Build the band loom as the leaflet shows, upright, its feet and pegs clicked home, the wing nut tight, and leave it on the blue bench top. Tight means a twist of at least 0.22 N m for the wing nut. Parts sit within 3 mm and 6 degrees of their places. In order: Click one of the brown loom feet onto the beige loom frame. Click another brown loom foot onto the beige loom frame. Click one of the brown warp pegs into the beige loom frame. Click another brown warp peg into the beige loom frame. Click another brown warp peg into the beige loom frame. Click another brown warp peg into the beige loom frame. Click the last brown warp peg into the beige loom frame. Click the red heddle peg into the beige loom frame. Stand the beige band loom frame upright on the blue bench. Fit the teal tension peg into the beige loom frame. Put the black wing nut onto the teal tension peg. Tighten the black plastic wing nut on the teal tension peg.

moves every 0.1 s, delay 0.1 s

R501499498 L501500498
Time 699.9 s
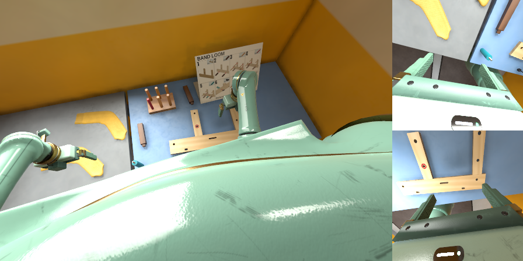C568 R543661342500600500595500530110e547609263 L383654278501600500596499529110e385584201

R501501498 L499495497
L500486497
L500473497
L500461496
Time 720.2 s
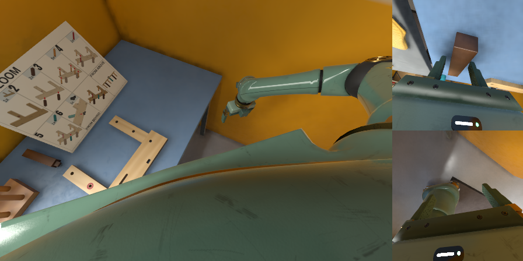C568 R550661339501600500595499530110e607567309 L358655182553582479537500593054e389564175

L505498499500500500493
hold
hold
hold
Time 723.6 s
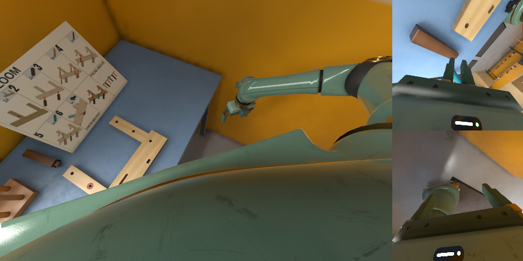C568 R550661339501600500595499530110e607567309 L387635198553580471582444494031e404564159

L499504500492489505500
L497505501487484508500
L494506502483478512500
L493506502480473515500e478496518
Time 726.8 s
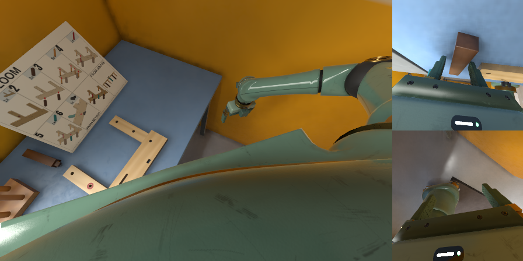C568 R550661339501600500595499530110e607567309 L384654197544582463564500576054e398567167

hold
L502500499
L502500499500500500493
L502500499
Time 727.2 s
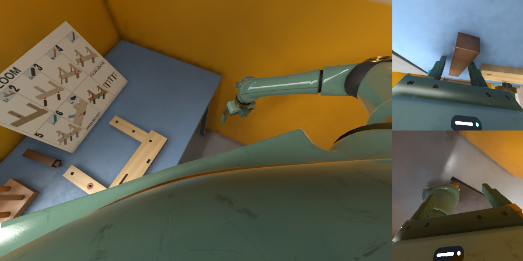C568 R550661339501600500595499530110e607567309 L384655197544582463564500576047e399569166

L502500499500500500460
L502500499500500500460
L502500499500500500490
L502500499500500500490
L503500499500500500490
hold
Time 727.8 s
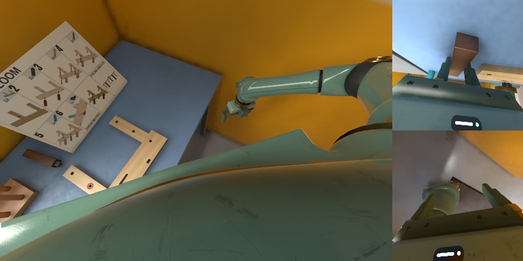C568 R550661339501600500595499530110e607567309 L384655197544582463564500576031e399569166

hold
hold
L502500499
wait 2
L502490499
L503480499501501500500
L505477500504506499500
L508480502508511496500
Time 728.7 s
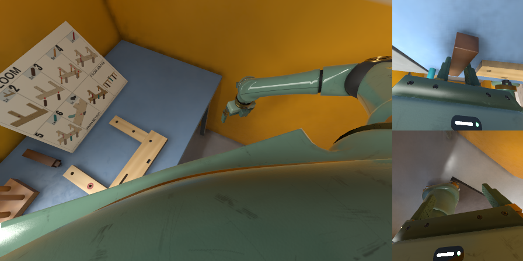C568 R550661339501600500595499530110e607567309 L384651197543582463565500576031e399565165

L511486503514517494500
L513491505518522492500e512511496
L514495505520526492500e515516497
L515496506521527492500e515516498
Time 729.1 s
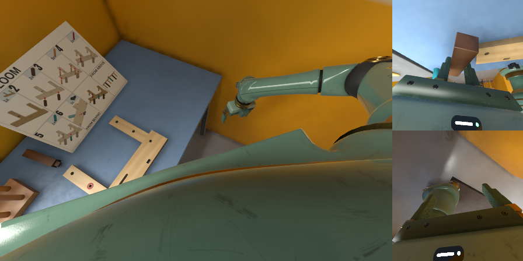C568 R550661339501600500595499530110e607567309 L387644198542586469580482557031e404564159

L516495507522528492500e514515499
L516494508522529493500e513514500
L516493508521529495500e513514501
L517492509521529496500e512513502
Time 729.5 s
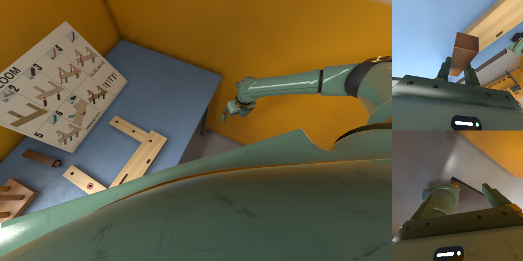C568 R550661339501600500595499530110e607567309 L393641202540590482591460505031e418570155

L518490510520530496500e510512503
L519489511520531496500
L521487512519531496500
L522485514518531496500
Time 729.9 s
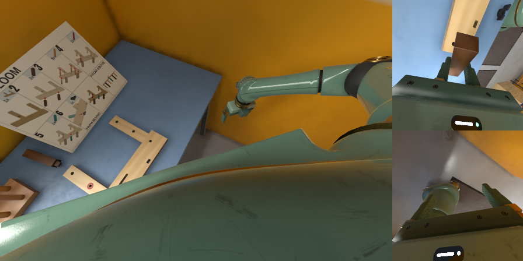C568 R550661339501600500595499530110e607567309 L400637207539592492580462454031e427573153

L523483514516532496500e490504506
L525482515514533495500e483502507
L527482514511534493500e473499509
L527484513508535491500
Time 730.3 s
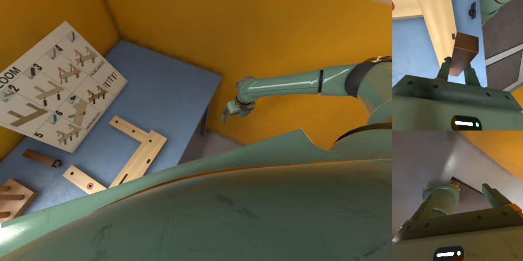C568 R550661339501600500595499530110e607567309 L409629214541591493546473415031e425573153

L526487511507534489500
L525489509505533488500
L523492506504531487500e458498524
L521495504503528487500e463501525
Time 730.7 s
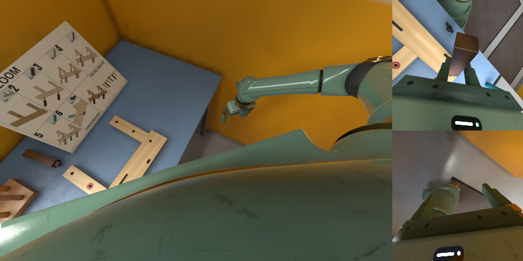C568 R550661339501600500595499530110e607567309 L420623218548585479495479402031e411571159

L517498502502523488500e470502523
L513500501502519490500
L510504501502513493500
L507508500501509495500e486502514
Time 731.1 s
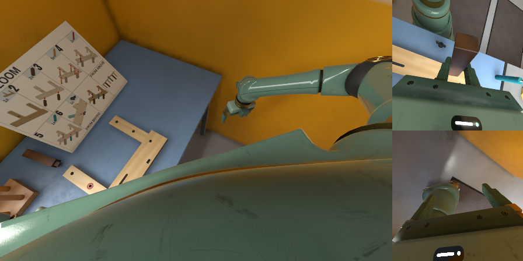C568 R550661339501600500595499530110e607567309 L426622219553578466461486409031e403572165

L505512499500505497500e490502511
L503513499e494503508
L502512499
L502510499
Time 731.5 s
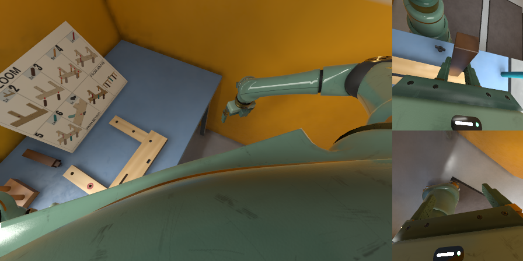C568 R550661339501600500595499530110e607567309 L427626220553576463455488411031e402573167

L502506499
L502503499
L501502500
hold
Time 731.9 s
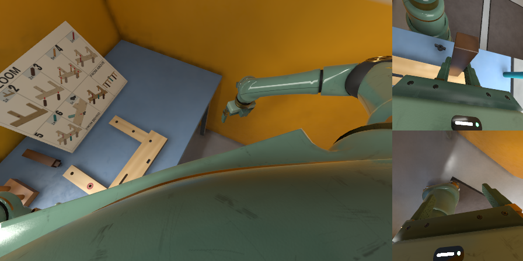C568 R550661339501600500595499530110e607567309 L427628220553576463455488411031e403575167

hold
hold
L502507499
L501512499500501500500
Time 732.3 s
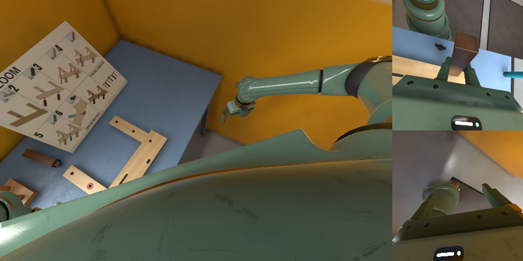C568 R550661339501600500595499530110e607567309 L427629220553576463455488411031e403575167

L501512499
L501508499
L502504499501500501500
hold
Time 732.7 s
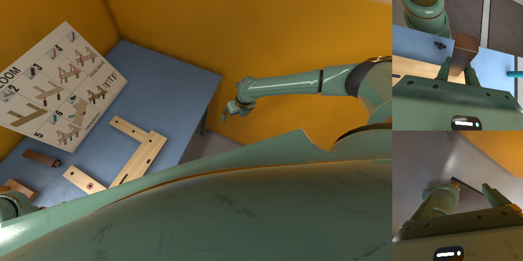C568 R550661339501600500595499530110e607567309 L426633220553576463455488412031e405577168

L505503499
L506502499
L504502499499500496500
L500501500499501492500
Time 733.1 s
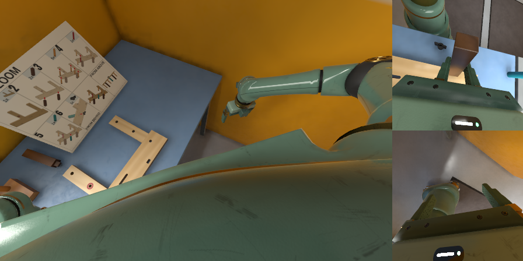C568 R550661339501600500595499530110e607567309 L427633220554576463455489412031e406578168

L496500500499501489500
L493500500500501487500
L492500500499500487500e479493516
L492501500499501488500e478493517
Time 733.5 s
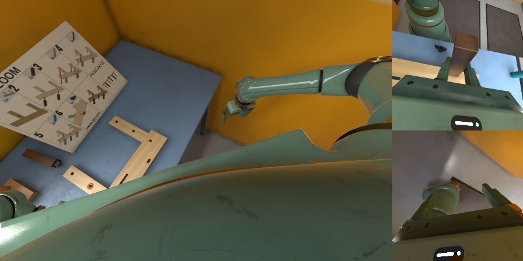C568 R550661339501600500595499530110e607567309 L425633220565566462452496412031e403577170

L493502500500501492500
L495503499500500496500
hold
hold
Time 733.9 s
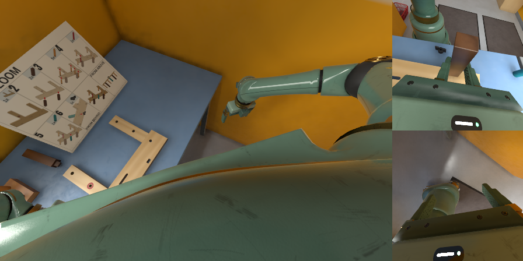C568 R550661339501600500595499530110e607567309 L422634220572557461452501412031e398576173

hold
L501502499
L501504499
L501506499
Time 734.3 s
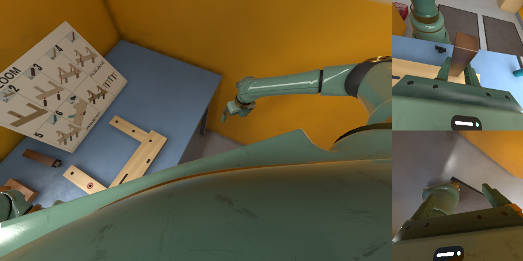C568 R550661339501600500595499530110e607567309 L422634220572558461452500412031e398576174

L501507499
L501507499
L501507498
R501501499 L501509498
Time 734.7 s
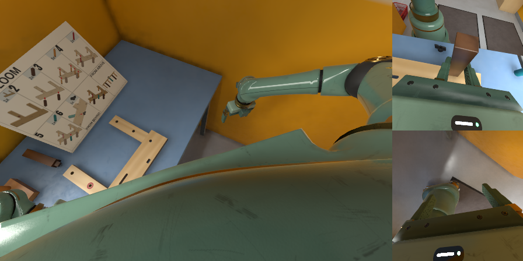C568 R550661339501600500595499530110e607567309 L421636221572557461452500412031e398577175

L501500499500500501500
R501501500
hold
hold
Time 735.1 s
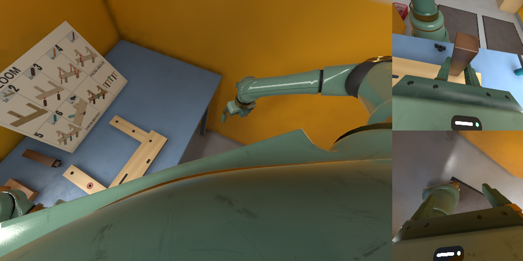C568 R550661339501600500595499530110e607567309 L421636220572557461452500412031e398577174

hold
hold
L503499498
hold
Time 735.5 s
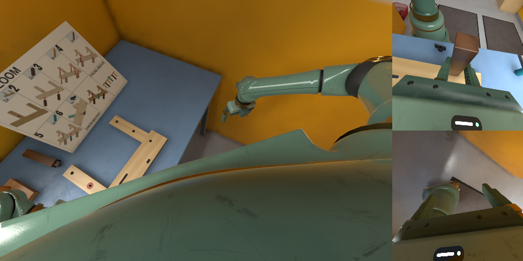C568 R550661339501600500595499530110e607567309 L421636220572557461452500412031e398577174

hold
hold
L501501499
L501502499500501501523
hold
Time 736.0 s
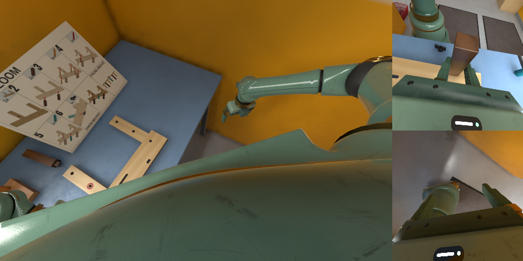C568 R550661339501600500595499530110e607567309 L421636220572557461452500412031e399577174

hold
L502501499500500500500
hold
hold
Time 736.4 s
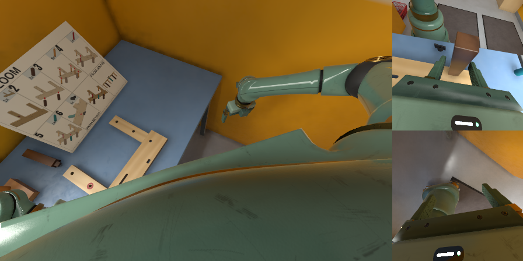C568 R550661339501600500595499530110e607567309 L421636220572557460452500413054e398577174

hold
L497493502
L491485505
L483480509502500503500
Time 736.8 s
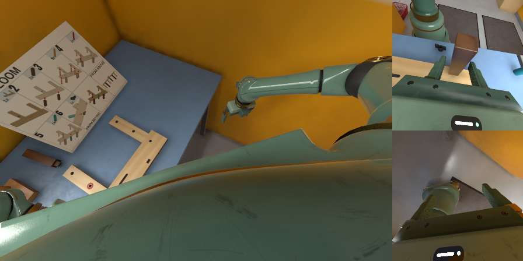C568 R550661339501600500595499530110e607567309 L420634221572558461452500413054e397576175

L477480511505499507500
L471486513509500515500e492491503
L467493514512500522500e502501499
L465496516514500526500
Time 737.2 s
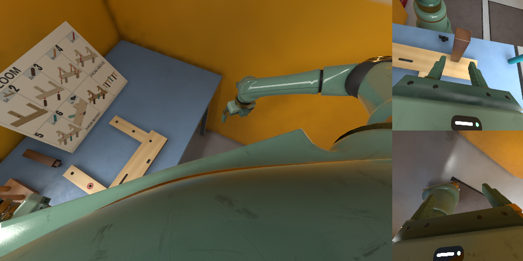C568 R550661339501600500595499530110e607567309 L406627228558575469452501412054e394570174

L464496516514500527500
L466496515513500525500
L470496512511500522500
L477497509509500518500
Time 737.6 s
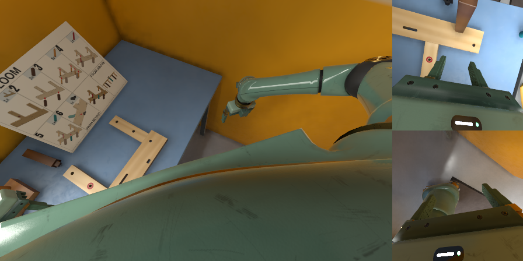C568 R550661339501600500595499530110e607567309 L391625234528595485452501412054e400575171

L482497508507500514500e511521508
L489498505505501510500e508518510
L494499503503500506500
L498500501501500503500
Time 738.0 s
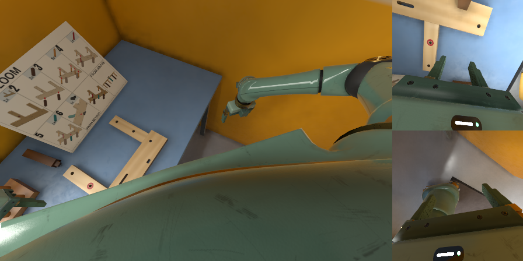C568 R550661339501600500595499530110e607567309 L385624237513599493452500412054e405580171

hold
hold
hold
B500501496
B498502486
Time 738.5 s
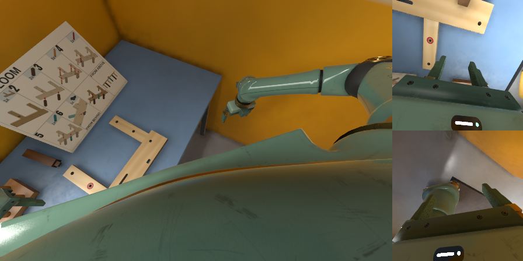C568 R550661339501600500595499530110e607567309 L385624237513599493452500412054e405581171

B496505471
B494507455
B493509443
B492511434
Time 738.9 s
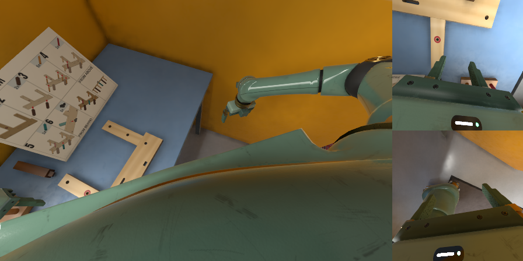C568 R550661339501600500595499530110e607567309 L385624237513599493452500412054e405581172

B492513428
B491513427
B491512430
B492511436
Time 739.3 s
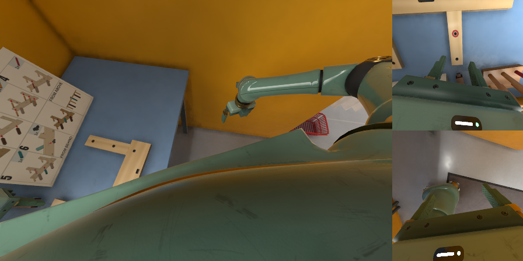C568 R550661339501600500595499530110e607567309 L385624237513599493452500412054e405580172

B494509445
B495507458
B497504473
hold
